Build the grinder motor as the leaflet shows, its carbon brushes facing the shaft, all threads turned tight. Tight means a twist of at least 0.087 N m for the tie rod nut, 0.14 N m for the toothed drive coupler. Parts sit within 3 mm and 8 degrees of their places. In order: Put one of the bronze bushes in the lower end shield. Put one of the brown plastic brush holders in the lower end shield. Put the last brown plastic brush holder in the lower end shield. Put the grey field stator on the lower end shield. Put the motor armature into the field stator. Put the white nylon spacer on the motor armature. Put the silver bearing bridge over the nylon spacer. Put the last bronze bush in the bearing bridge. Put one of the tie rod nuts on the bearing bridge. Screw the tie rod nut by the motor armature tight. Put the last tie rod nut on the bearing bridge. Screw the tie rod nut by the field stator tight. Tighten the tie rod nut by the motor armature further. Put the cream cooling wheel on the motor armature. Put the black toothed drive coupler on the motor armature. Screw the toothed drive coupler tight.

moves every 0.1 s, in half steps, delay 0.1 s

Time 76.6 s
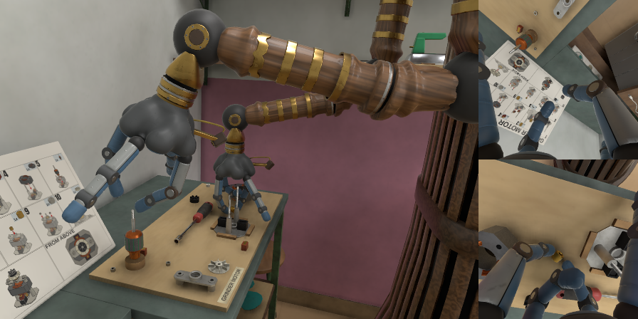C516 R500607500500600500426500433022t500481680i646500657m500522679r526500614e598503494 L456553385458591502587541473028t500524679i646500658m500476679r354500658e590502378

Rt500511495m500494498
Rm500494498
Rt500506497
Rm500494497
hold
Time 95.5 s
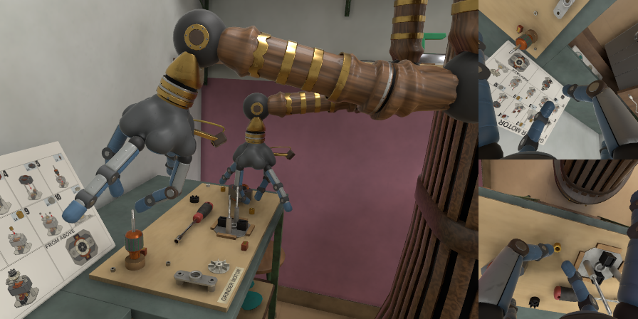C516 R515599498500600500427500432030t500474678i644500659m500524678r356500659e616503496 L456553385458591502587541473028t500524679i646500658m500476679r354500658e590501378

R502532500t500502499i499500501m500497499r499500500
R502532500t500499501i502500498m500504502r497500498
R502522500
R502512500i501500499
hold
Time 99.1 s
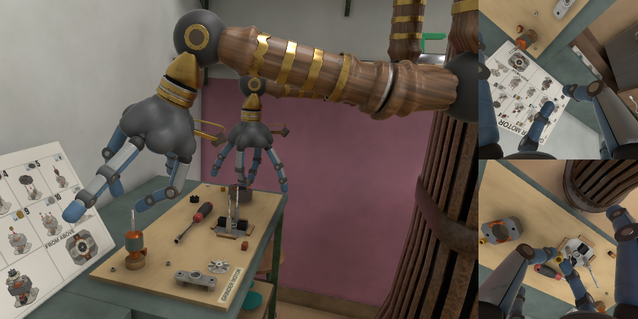C516 R509579489500600500459500409012t500484678i616500677m499516678r381500676e613503496 L456553385458591502587541473028t500524679i646500658m500476679r354500658e590501378

R481476461498464500500
R481480461498464498500
R481486461500466500500
R481492461500466500500
R484498463500464500500
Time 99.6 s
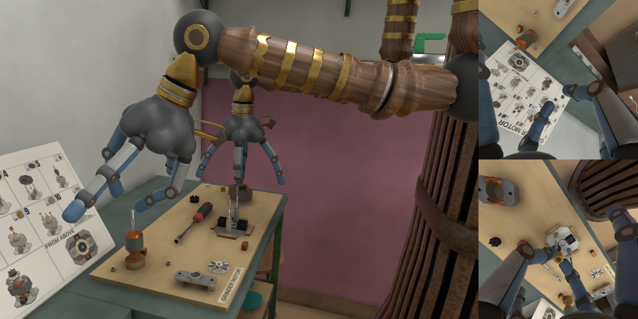C516 R503575478500600500492500400012t500484678i616500677m499516678r381500676e606503494 L456553385458591502587541473028t500524679i646500658m500476679r354500658e590501378

R484504467500464500500
R488514473498466502500
R493532482498472502500
R499564492500484500500
R502586498
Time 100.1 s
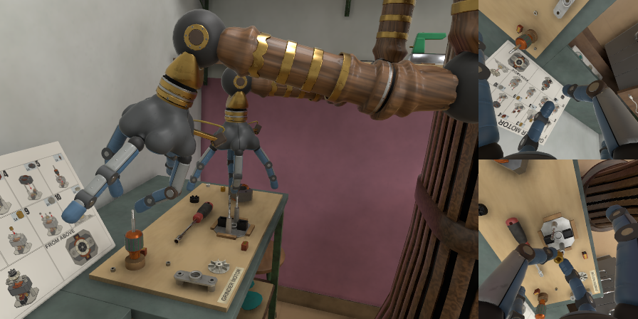C516 R500583472501600500520500402012t500484678i616500677m499516678r381500676e601503493 L456553385458591502587541473028t500524679i646500658m500476679r354500658e590501378

R504584500m502487492r501500500
R502570502
R502554502
R504538500m502487493r502500501
R504518500
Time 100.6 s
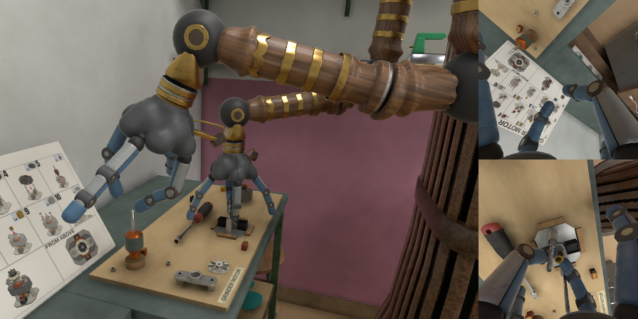C516 R500601472501600500520500402012t500484678i616500677m501516678r383500677e598503492 L456553385458591502587541473028t500524679i646500658m500476679r354500658e590501378

Rt500509496m500488494
Rt500508496m499489494r501500500
hold
R502502500
R502506502
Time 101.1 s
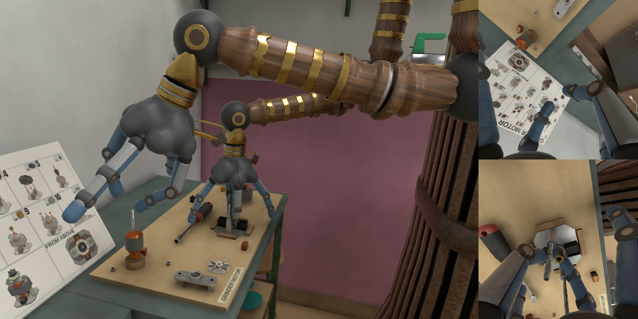C516 R500602472500600500520500402013t500484678i616500677m501517678r385500677e598503492 L456553385458591502587541473028t500524679i646500658m500476679r354500658e590501378

R500508504
R500510502m499487493
R500510500500500502500t500508495m500486492
R500508500
Rm500486493
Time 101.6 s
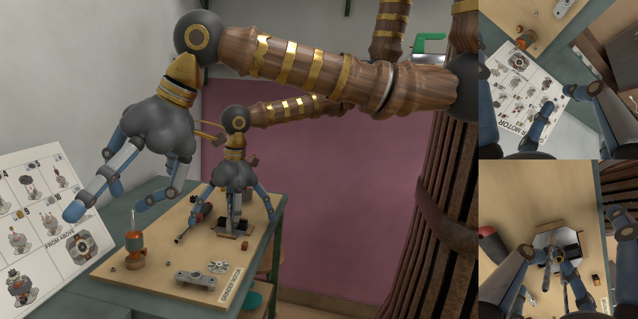C516 R500604472500600500520500402012t500485677i616500677m500517678r385500677e598503492 L456553385458591502587541473028t500524679i646500658m500476679r354500658e590501378

R500504500t500508496
R500506502
hold
R500502500
hold
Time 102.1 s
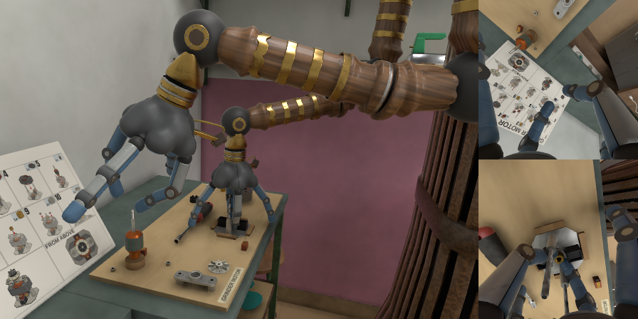C516 R500605472500600500520500402012t500485678i616500677m500517679r385500677e598503492 L456553385458591502587541473028t500524679i646500658m500476679r354500658e590501378

hold
Rt500505497m500491495
Rt500501499m500498499
Rt500499500m500501500
Rt500499500m500501500
Rt500498500m500502499
Rt500497500
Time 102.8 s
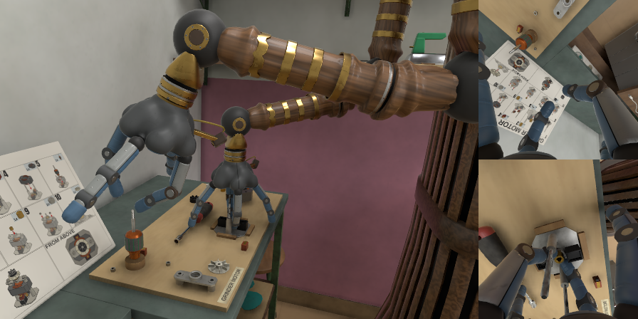C516 R500605472500600500520500402015t500484678i616500677m501519679r385500677e598503492 L456553385458591502587541473028t500524679i646500658m500476679r354500658e590501378

Rm500502500
Rt500497501
Rt500497501
Rt500497501m499502500
R500494500t500497501
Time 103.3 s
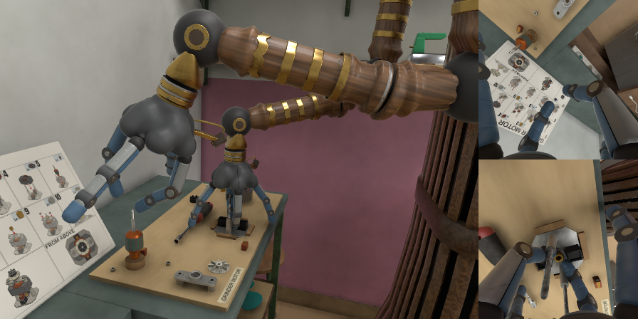C516 R500605472500600500520500402019t500481678i616500677m501520678r385500677e598503492 L456553385458591502587541473028t500524679i646500658m500476679r354500658e590501378

R500484500
R500474500 L509500509500500498500
R502464500i530500481m499499500r469500481 L532504534499500490500
R502452500t500504498i527500484m499494497r473500484 L552510560499500484500
R502436500t500507497i510500494m499491496r489500493 L561518572499500484500
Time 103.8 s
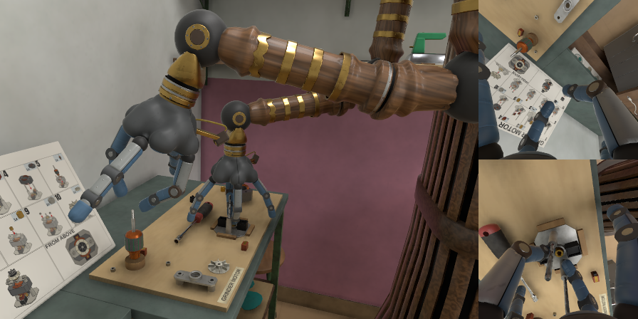C516 R500599472500600500520500402023t500479678i632500668m501521678r368500669e600503493 L461554390462593502589537473028t500524679i646500658m500476679r354500658e591501378

R502424502i494500504r507500505 L563524574499500486500
R503412508502504500500t500496502i497500502m500505503r502500502 L565528574499500486500
R505408522504510502500t500494503i511500491m500507504r489500491 L563532572501500486500
R507420551506516506500 L561534572501500486500
R511438577507518509500r495500496 L561536572501500486500
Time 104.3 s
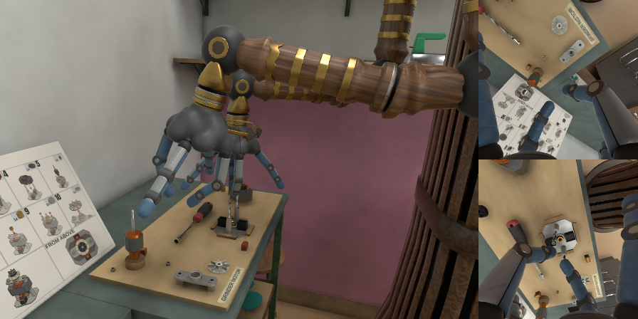C516 R500576475497600502515502401021t500479678i641500662m500520678r360500663e606503494 L478561410475597501593525473028t500524679i646500658m500476679r354500658e596500378

R514454591507520509500r495500496 L562540570499502488500
R514462597505520508500r495500496 L562542570499502488500
R514466599505518510500 L560544568501500488500
R514470599507518510500 L556548566501500488500
R514472599507518510500 L554554562501500486500
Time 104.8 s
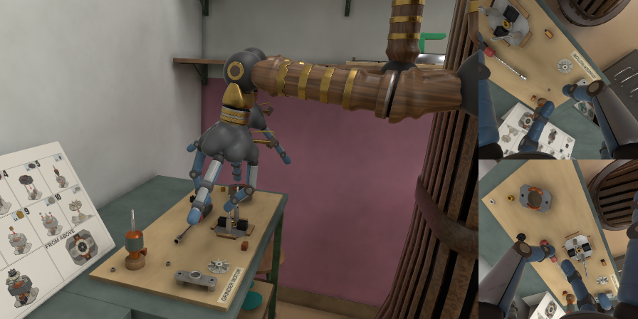C516 R503565501489599508497508400023t500479679i646500658m500521679r355500658e616503496 L495573429486599500595514473028t500524679i646500658m500476679r354500658e595500378

R514474599505518508500 L550560557501500486500
R514476599505518510500 L545568553501500488500
R514478599505518510500 L539572545501502490500
R514480599505518510500 L528570528503502492500
R514480599505518512500 L515556513502500494500
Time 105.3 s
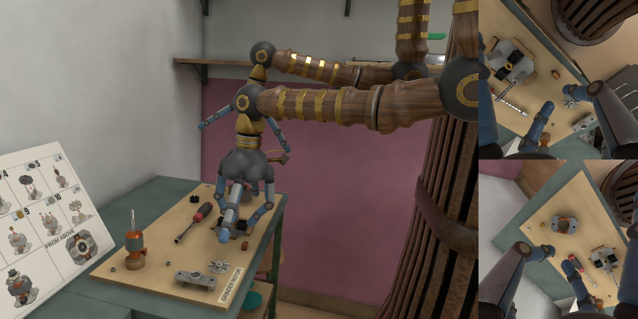C516 R507558529482597514479510403023t500479679i646500658m500521679r354500657e621502497 L507592443497600499596503472028t500524679i646500658m500476679r354500658e589502379

R514480599505518512500 L506530502502500496500
R514482599505518512500e504500506
R514484599505518514500
R514486597503520516500
R514492591503522518500
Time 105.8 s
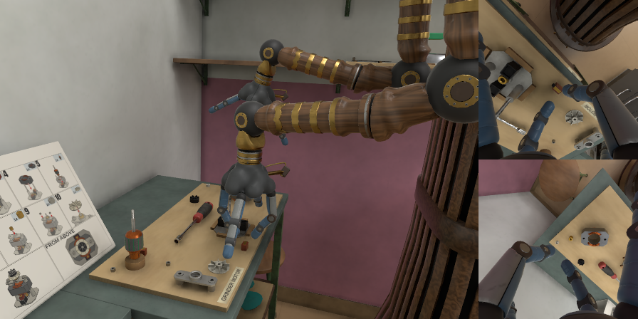C516 R510553560472594522459509409023t500479679i646500658m500521679r354500657e622502497 L508598444499600500596501472028t500524679i646500658m500476679r354500658e587502380

R511496575505522516500
R507498541503514510500
hold
hold
hold
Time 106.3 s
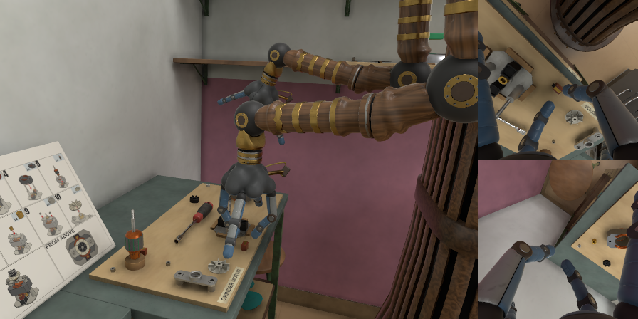C516 R512553570467591526450507414023t500479679i646500658m500521679r354500657e622502497 L508598444499600500596501472028t500524679i646500658m500476679r354500658e587502380

hold
hold
R500498496
R500498494
hold
hold
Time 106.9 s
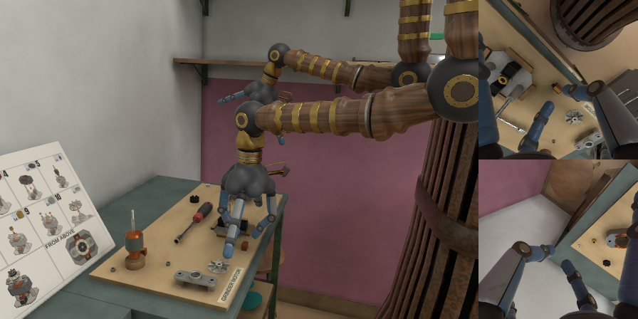C516 R511553570467591526450507414023t500479679i646500658m500521679r354500657e622502497 L508598444499600500596501472028t500524679i646500658m500476679r354500658e587502380

L500514496500502500500
L500528498500506500500
L500534498
L502532498
L502524498
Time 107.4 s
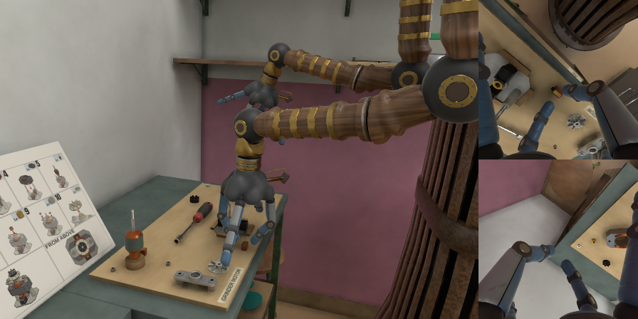C516 R511553570467591526450507414023t500479679i646500658m500521679r354500657e622502497 L508604444499600499595500470028t500524679i646500658m500476679r354500658e585502380

L502516498
hold
hold
Lt500498500m500502500
Lt500496500m500505500
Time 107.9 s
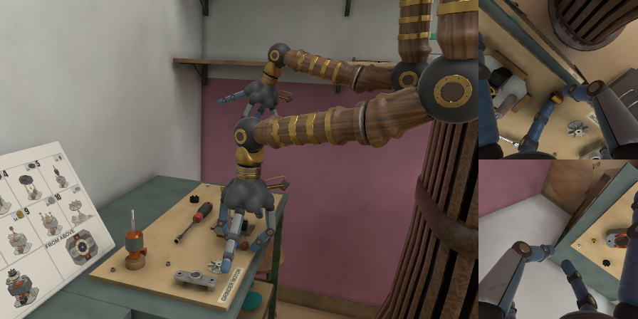C516 R511553570467591526450507414023t500479679i646500658m500521679r354500657e622502497 L508607444499600500595501470027t500523679i646500658m500477679r354500658e584502380

Lt500496500
Lt500496500m500505500
Lt500496500m500505500
Lt500496500m500505500
Lt500495500m500505500
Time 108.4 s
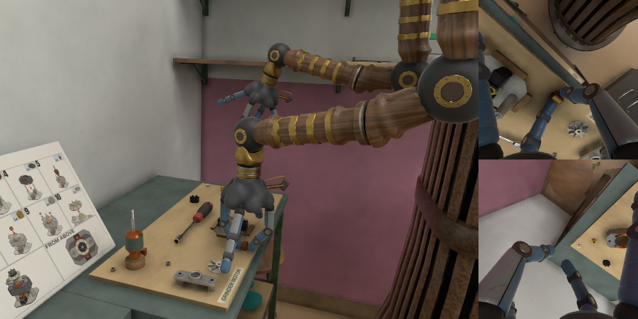C516 R511553570467591526450507414023t500479679i646500658m500521679r354500657e622502497 L508607444499600500595501470013t500517679i646500658m500484679r354500658e584502380

Lt500495500m500505500
Lt500498499m500504498
Lt500495496i495500504m500509494r505500504
Lt500491493i492500506m500515490r508500506
Li492500506r508500506
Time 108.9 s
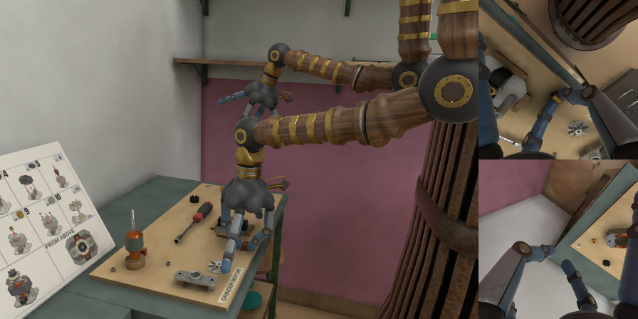C516 R511553570467591526450507414023t500479679i646500658m500521679r354500657e622502497 L508607444499600500595501470009t500515678i641500661m500486678r359500661e584502380

Lt500490495i492500506r508500506
Li492500506r508500506
Li492500505r508500505
Li492500505r508500505
Li492500505r508500505
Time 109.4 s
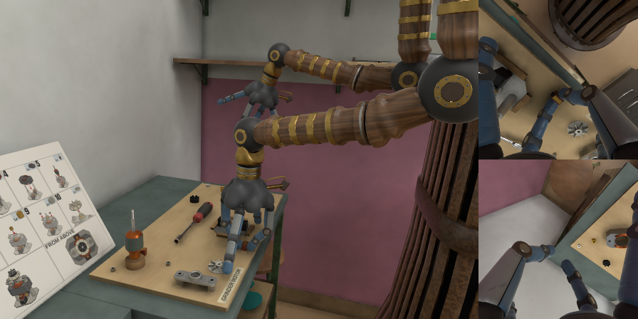C516 R511553570467591526450507414023t500479679i646500658m500521679r354500657e622502497 L508607444499600500595501470009t500515678i629500670m500486678r371500670e584502380

Rm500501500 Li492500505r508500505
Rt500487504i495500504m500513504r505500504 Li491500504r509500504
Rt500462509i484500512m500533509r516500512 Li493500504r507500504
Rt500433505i475500517m500568505r527500518 Li494500503r506500503
Rt500435497i473500515m500569497r530500516
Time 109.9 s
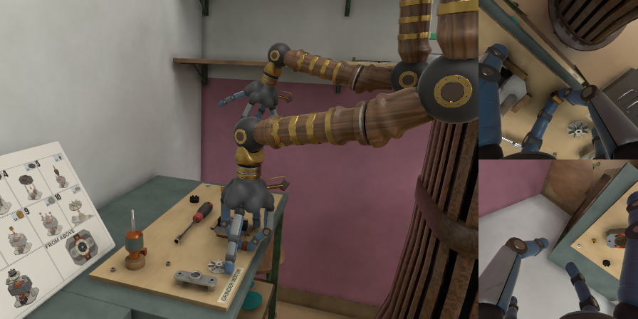C516 R511553570467591526450507414098t500438688i631500669m500556688r369500669e622502497 L508607444499600500595501470009t500515678i618500676m500486678r383500676e584502380

Rt500458493i478500510m500549493
Rt500479494m500528492
Rt500489496i495500502
hold
Rt500495498
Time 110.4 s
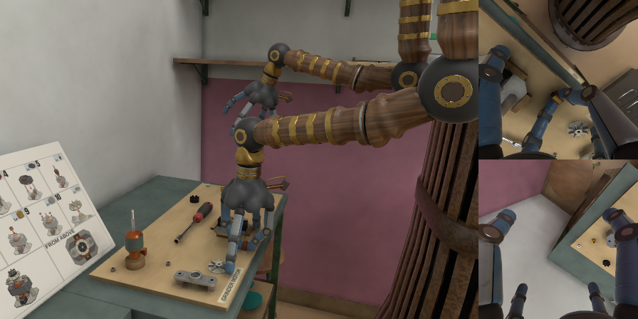C516 R511553570467591526450507414196t500391679i610500679m500609679r390500678e622502497 L508607444499600500595501470009t500515678i616500677m500486678r384500677e584502380

Rt500506500i496500501m500498500r504500501 L500496498
Rt500514500i491500500m500492500r510500501 L500482498
Ri488500500m500488500r513500500 L500464498500504500500
Rt500508500i489500500m500489500r511500500 L502446500500510500500
Rt500505500i489500500m500489500r510500500 L500432504500516500500
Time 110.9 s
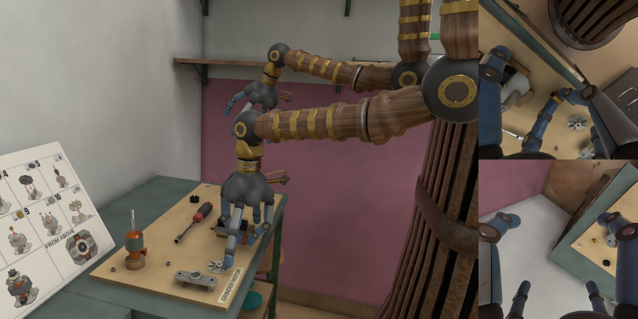C516 R511553570467591526450507414174t500404679i597500679m500597679r403500679e622502497 L508599444499600500594501466009t500515678i616500677m500486678r384500677e586502380

Rt500504500i489500500m500489500r511500500 L497422510500526500500
Rt500505500i489500500m500489500r511500500 L493420516500532500500
Rt500506500i489500500m500489500r511500500 L489430521498536500500
Rt500508500i489500500m500489500r511500500 L486442523498536498500
Rt500508500i489500500m500489500r511500500 L488454525498536498500
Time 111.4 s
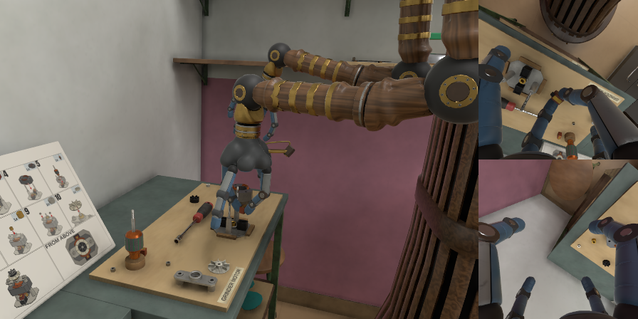C516 R511553570467591526450507414147t500413679i580500679m500580679r420500679e622502497 L506580449499600500580501440008t500515678i616500677m500486678r384500677e584502379

Rt500508500i489500500m500489500r511500500 L486462527500536500500
Rt500508500i488500500m500489500r512500500 L488472527500538500500
Rt500509500i488500500m500488500r512500500 L486476527500536500500
Rt500509500i495500500m500495500r505500500 L486482525500536498500t500490494m500513493
Rt500510500i496500500m500495500r504500500 L486486525500536498500
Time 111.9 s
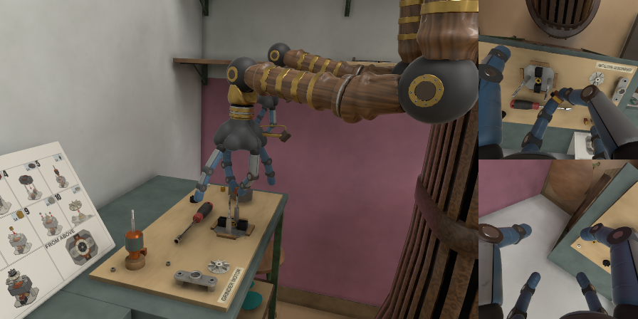C516 R511553570467591526450507414117t500427679i564500679m500564679r436500679e622502497 L502573457499600500555500416008t500515678i616500677m500486678r384500677e575503382

Rt500511500 L486492527500536500500
Rt500502500i493500499m500493499r507500499 L484496527500534500500
Rt500501500i499500500m500499500r501500500 L484502525500534500500
Rt500503500 L486506525502536500500
Rt500504500i502500500m500502500r498500500 L488512525502536500500
